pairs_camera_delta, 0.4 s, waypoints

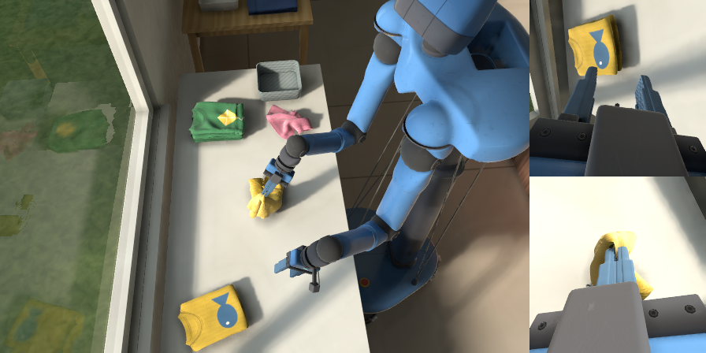R 6 54 1701, -45 69 56, -85 -52 -4, 3. L 66 299 1509, -53 42 74, 85 31 43, 49. Base. Camera 1676, -5 -56 -83

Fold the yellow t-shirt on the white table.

R: position x=+0 y=+0 z=+0 rotation rx=+0.0 ry=+0.1 rz=-0.1 grip=-3 | L: position x=+0 y=+1 z=+1 | base forward=+0 left=+0 turn_left=+0.0
